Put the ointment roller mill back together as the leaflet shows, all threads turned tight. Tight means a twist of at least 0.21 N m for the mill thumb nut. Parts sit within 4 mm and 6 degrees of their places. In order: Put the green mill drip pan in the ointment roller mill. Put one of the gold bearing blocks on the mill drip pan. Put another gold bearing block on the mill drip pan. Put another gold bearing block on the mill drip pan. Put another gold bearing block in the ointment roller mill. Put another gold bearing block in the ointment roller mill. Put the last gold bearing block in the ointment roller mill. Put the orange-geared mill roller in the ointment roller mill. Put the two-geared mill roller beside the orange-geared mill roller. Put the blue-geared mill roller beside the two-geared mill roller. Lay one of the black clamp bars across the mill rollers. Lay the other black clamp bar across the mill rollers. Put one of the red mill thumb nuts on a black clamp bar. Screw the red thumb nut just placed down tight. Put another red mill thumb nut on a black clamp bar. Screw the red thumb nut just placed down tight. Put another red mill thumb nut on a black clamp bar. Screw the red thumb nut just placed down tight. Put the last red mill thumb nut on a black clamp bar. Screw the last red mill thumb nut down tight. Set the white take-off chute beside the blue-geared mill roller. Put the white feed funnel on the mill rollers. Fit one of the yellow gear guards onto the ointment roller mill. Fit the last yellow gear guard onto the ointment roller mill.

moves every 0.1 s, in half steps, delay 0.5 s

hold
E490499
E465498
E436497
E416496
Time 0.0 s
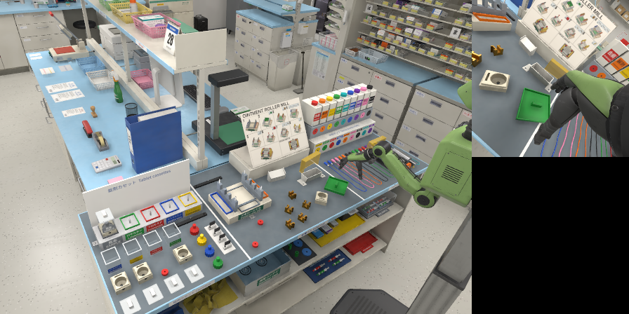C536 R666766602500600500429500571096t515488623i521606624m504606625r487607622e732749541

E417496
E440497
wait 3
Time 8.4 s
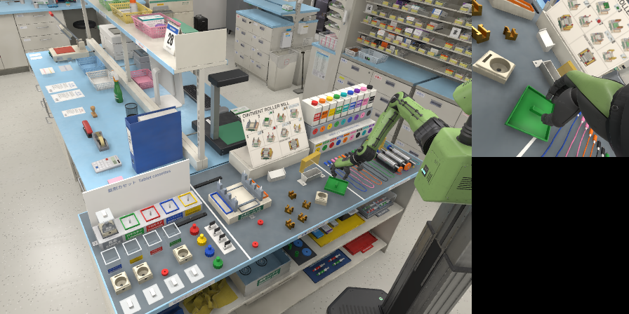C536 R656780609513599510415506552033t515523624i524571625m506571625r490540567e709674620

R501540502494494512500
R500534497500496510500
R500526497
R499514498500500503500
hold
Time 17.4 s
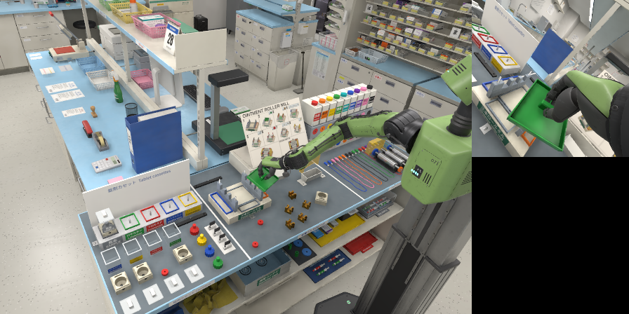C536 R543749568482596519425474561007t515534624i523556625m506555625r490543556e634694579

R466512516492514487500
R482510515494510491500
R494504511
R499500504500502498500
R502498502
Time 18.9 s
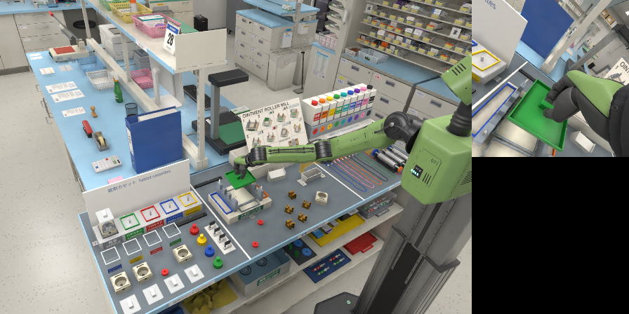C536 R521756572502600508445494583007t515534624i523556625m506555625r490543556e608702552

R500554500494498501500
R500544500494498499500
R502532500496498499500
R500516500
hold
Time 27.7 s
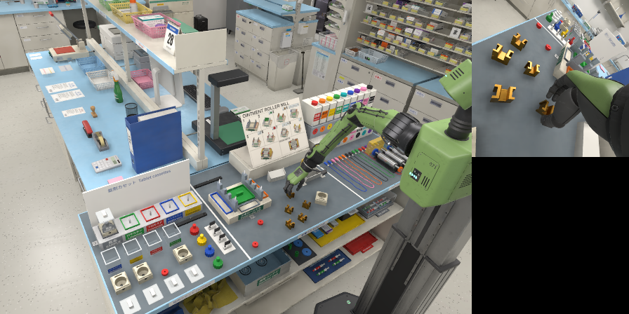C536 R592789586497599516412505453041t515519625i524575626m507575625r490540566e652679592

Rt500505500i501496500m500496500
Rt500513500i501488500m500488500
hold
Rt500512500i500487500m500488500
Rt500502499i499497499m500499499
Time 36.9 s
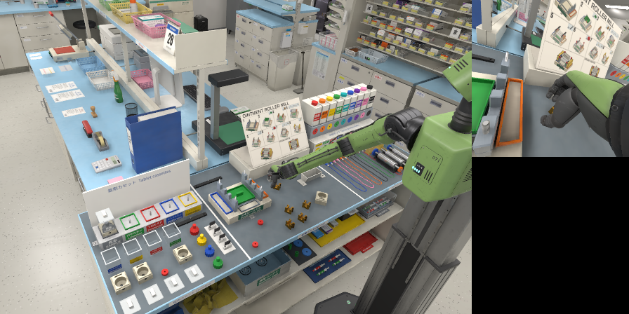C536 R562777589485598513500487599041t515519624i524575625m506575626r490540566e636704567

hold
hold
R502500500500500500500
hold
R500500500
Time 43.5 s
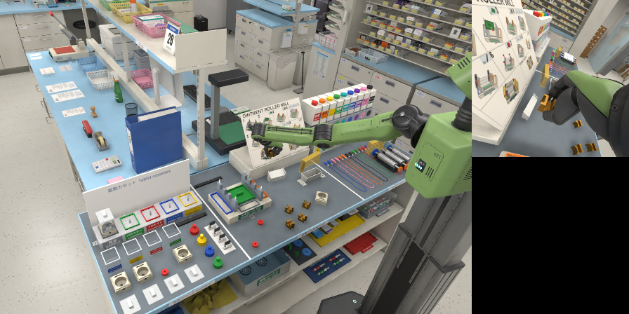C536 R559743604497598519591495541020t515529624i524564625m506564625r490543555e605686559

R497498497 B508500535
B511500546
B511500545
B508500532
hold
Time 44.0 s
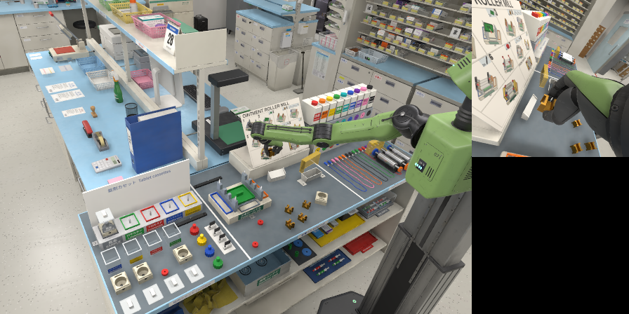C536 R558743603497598519591495541020t515530624i524564625m506564625r490543555e605686559

R509498509
hold
hold
hold
hold
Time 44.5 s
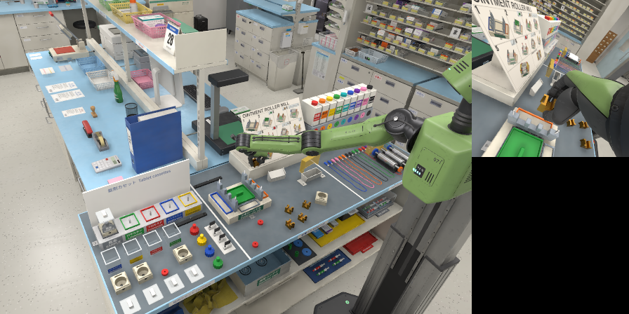C536 R537743580495598518584494554020t515529624i524564625m506564625r490543555e591686544

hold
hold
hold
hold
hold
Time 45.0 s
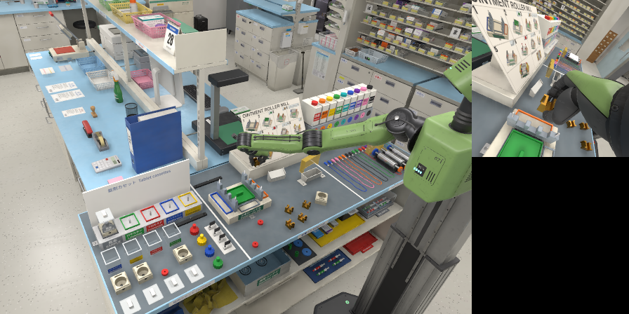C536 R539743582495598518585495553020t515529624i524564625m506564625r490543555e591686544

R500506498e500506500
R502520500e500522500
R502536500e500536500
R500546500e500542498
R498546498e500542498
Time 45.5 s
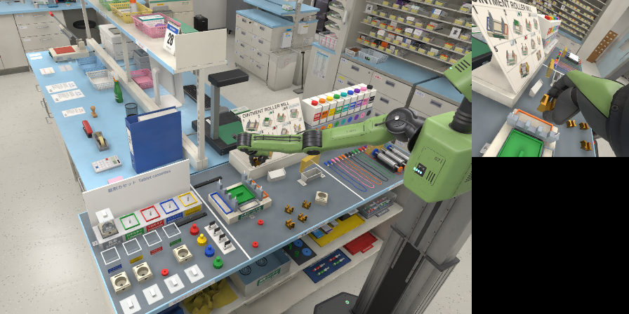C536 R539743582494598518585495553020t515529624i524564625m506564625r490543555e591686544

R498536498t501518495m500491496e500542502
R500518498e500528502
hold
R502496500
R502498500
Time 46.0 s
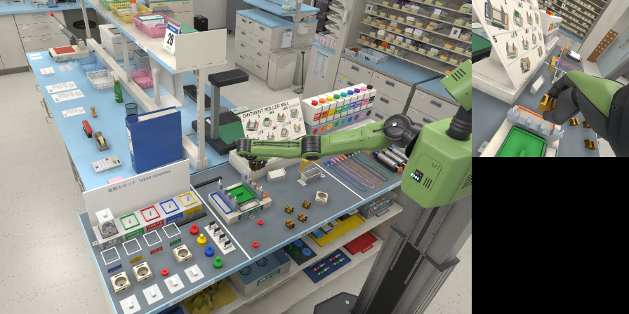C536 R539753582494598518585495553020t515529624i524564625m506564625r490543555e591694544

hold
hold
R497506496500502502500
R495516493501502506500
R495528493501502508500
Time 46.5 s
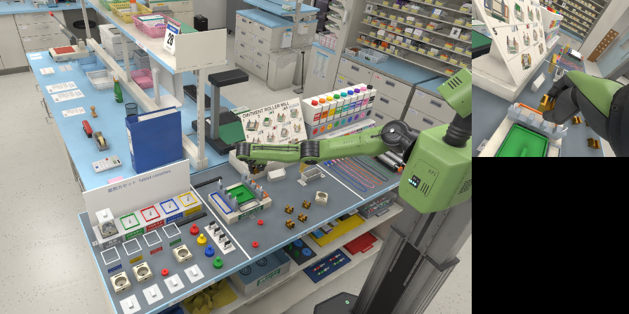C536 R539755582494598518585495553020t515529624i524563625m506564625r490543555e591698544

R497538496501502506500
R500536498499500506500
R500528498
R500514498
hold
R500500500
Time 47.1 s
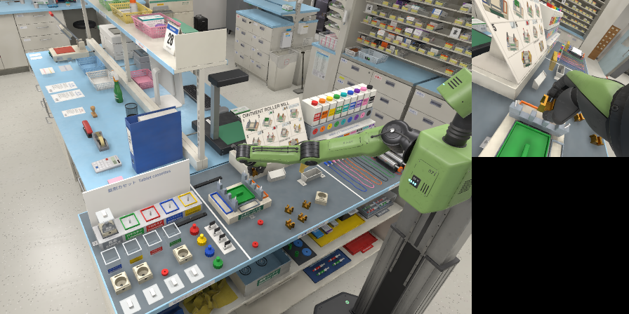C536 R538759581491598519585498552020t515529624i524563625m506564625r490543555e590699542

hold
hold
R500504498502498502500
R500508498503498504500
R502508498
hold
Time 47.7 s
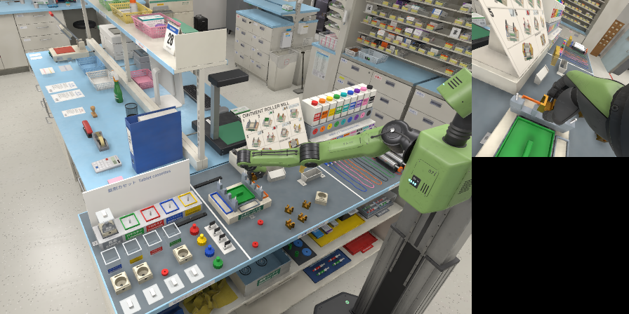C536 R538765581489598518585500552020t515529624i524563625m506564625r490543555e590699541

hold
hold
hold
R500498498
hold
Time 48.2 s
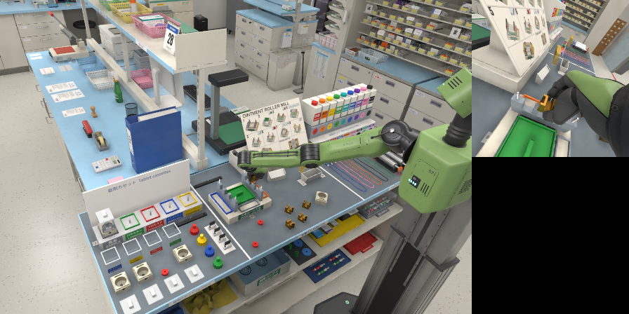C536 R538766581487597519585501553020t515529624i524563625m506564625r490543555e591700541

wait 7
R500500500
R500502500
R500504498e502508502
R500504498
R502504500
R500504500e502508502
R502508500e502512502
R500508500e502512502
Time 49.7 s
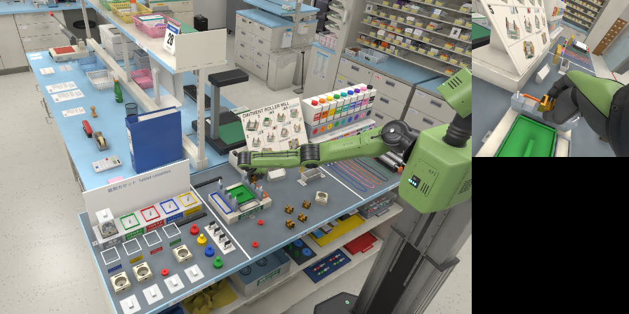C536 R537767581487597519585501553020t515529624i524563625m506564625r490543555e591700541

R500508500e502510500
R500508500e502510500
R498512500500498500500e502512500
R498512500e500512500
R498510498e500510500
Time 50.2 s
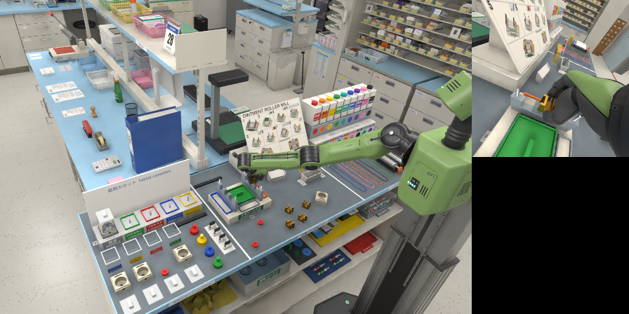C536 R538769581487597519585501553020t515529624i524563625m506564624r490543555e591703541

R500508498e500510500
R498508500e500510500
R498510500e500510500
R498508500e500510500
R500508498e500508500
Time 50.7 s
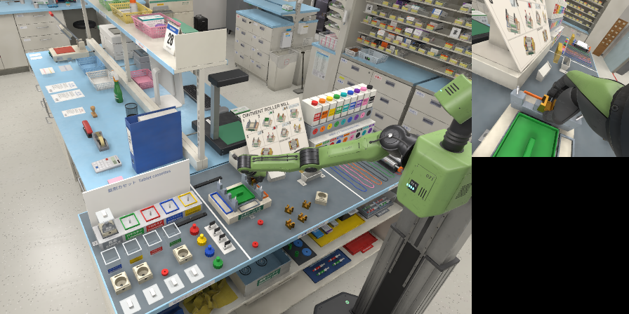C536 R538771581487597519585500553020t515529624i523563625m506564624r490543555e591706541

R500508500e500508500
R500508500e500508500
R500506498e500508500
R500504498e500506500
Re500504500
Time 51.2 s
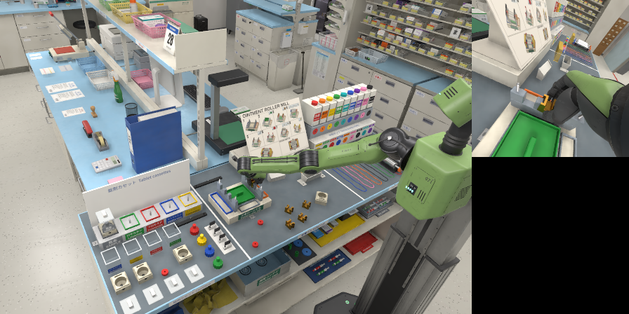C536 R538774581487597519585500553020t515529624i523563625m506564624r490543555e591708541

R500502500
hold
hold
hold
Rt501510498i500495499m500496499
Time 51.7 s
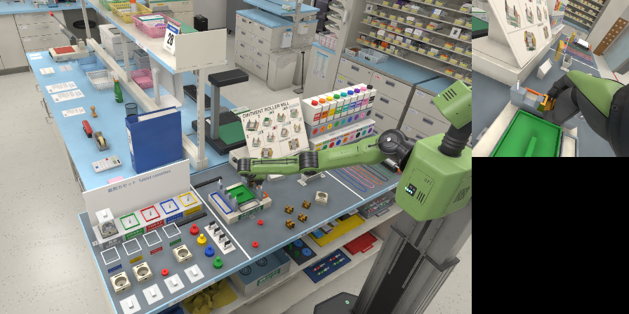C536 R538775581487597519585501553020t515529624i524564625m506564624r490543555e591710541

Rt501500500i500500501m500499500
Rt500499500i500502500m500501500
Rt500497500i500503500m500503500
R500500500t500497499i500503499m500504499
Rt500495500i500505500m500505500r500499503
Rm500503500r500498506
Rt500498500m500502501r500497507
Rr500498506
